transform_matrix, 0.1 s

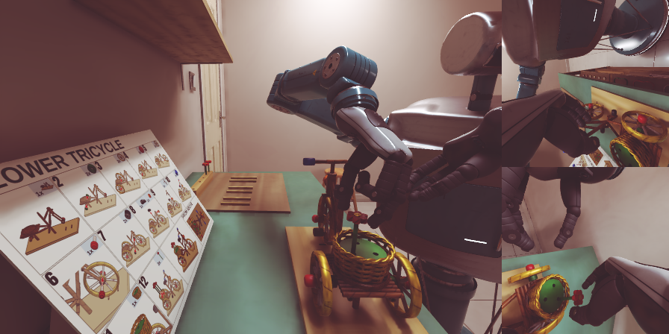R 608 -89 983, 29 -14 -95, 46 89 2, 24, tips 15 20 125, 15 74 125, 7 43 74. L 501 -38 989, 53 -53 -66, 83 49 27, 30, tips 15 -25 124, 21 -69 125, 4 -69 125. Base. Camera 923 10 1121, -69 -67 -25, -69 72 -1
right matrix: -0.836 0.464 0.294 0.608 0.444 0.886 -0.136 -0.089 -0.324 0.017 -0.946 0.983; gripper: 0.024; thumb: 0.015 0.020 0.125; index: 0.015 0.074 0.125; middle: 0.007 0.043 0.074
left matrix: -0.175 0.828 0.532 0.501 0.690 0.489 -0.534 -0.038 -0.702 0.274 -0.657 0.989; gripper: 0.030; thumb: 0.015 -0.025 0.124; index: 0.021 -0.069 0.125; middle: 0.004 -0.069 0.125
base: 0.000 0.000 0.000

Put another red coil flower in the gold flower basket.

right matrix: -0.820 0.494 0.289 0.605 0.473 0.869 -0.146 -0.098 -0.324 0.017 -0.946 1.000
left matrix: -0.175 0.828 0.533 0.501 0.690 0.489 -0.534 -0.039 -0.702 0.274 -0.657 0.989
